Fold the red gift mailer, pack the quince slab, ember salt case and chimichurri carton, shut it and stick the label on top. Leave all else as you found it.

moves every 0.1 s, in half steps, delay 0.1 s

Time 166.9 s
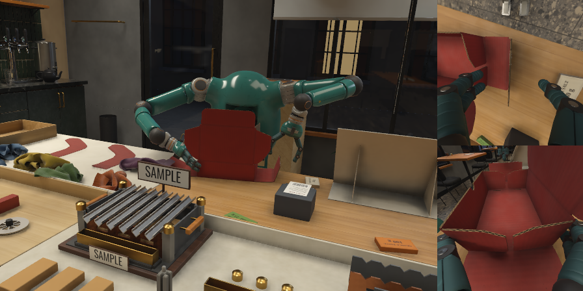C515 R489619621590542485483500401126t500407634i512591635m488588638e407579697 L573606610474597504596526487090t500557646i512449647m488451646e649534648

Rt500501500i500499501m500499500 L496516499t500491500i500513487m500513485
L496516499t500491498i500512486m500511489
L496518501t500491494i500511490m500510493
Rt500504503i500495503m500497502 L494516502t500491491i500510496m500510498
Rt500507505i500493504m500494503 L494516502t500489487i500510499m500506499
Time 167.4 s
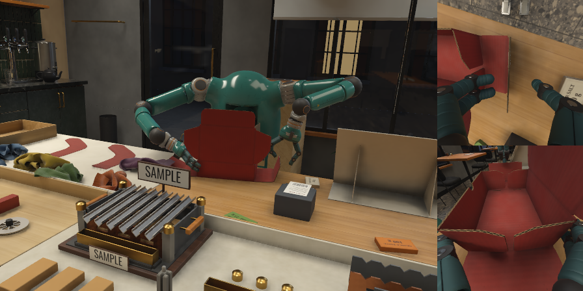C515 R489619621590542485483500401126t500407633i512593634m488589637e407579697 L572611610474597504596526487057t500544644i512469632m488471631e648535646

Rt500511507i500490506m500491505 L496516501t500489489i500506500m500505500
Ri500492504m500492504 L497516499t500491493i500504500m500503500
Rt500505503i500495503m500495503 L496516499t500493497
Rt500502501i500498501m500497502 L494516502t500494500
Rt500501501i500499501m500498502 L496516501t500495500m500501500
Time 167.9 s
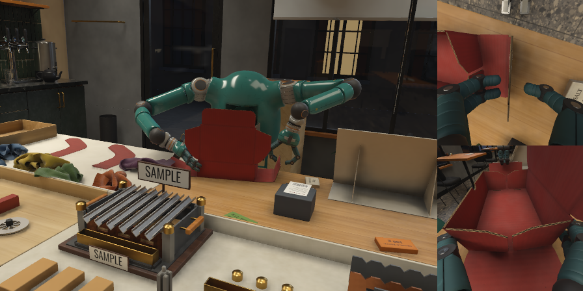C515 R489619621590542485483500401126t500411636i512588637m488586639e407579697 L570615610474597504596526487033t500529629i512479631m488479631e647537645

Rt500501500i500499500m500498501 L496516501t500496499i500501499
Rt500501500i500500501m500498501 L496516499t500495498i500503498m500503498
Rt500501500m500499500 L496516499t500499500i500501500m500501500
Rt500500501i500500501 L496514499t500498499i500503499m500503499
Rm500499501 L498508501t500500501i500499501m500499501
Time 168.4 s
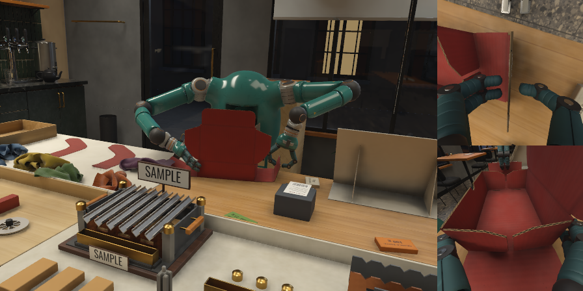C515 R489619621589542485483500401126t500409634i512591636m488588638e407579697 L569619610475597504596526487024t500522628i512481630m488481630e646539643

Rt500501501i500498501m500499501
Rt500505503i500496502m500497502
hold
Rt500503502i500497501m500498501
Ri500498501
